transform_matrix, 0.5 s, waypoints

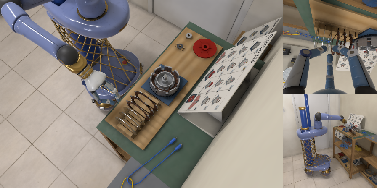R 500 -315 956, 74 6 -67, 15 96 25, 19, tips 0 -18 147, 15 9 147, -15 9 147. Base. Camera 858 -518 1838, -29 29 -91, 78 63 -5
matrix: -0.656 0.150 0.740 0.500 0.287 0.956 0.060 -0.315 -0.698 0.252 -0.670 0.956; gripper: 0.019; thumb: 0.000 -0.018 0.147; index: 0.015 0.009 0.147; middle: -0.015 0.009 0.147
base: 0.000 0.000 0.000

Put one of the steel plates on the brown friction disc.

matrix: -0.650 0.018 0.759 0.519 0.020 1.000 -0.006 -0.363 -0.759 0.011 -0.651 0.942; middle: -0.016 0.008 0.147
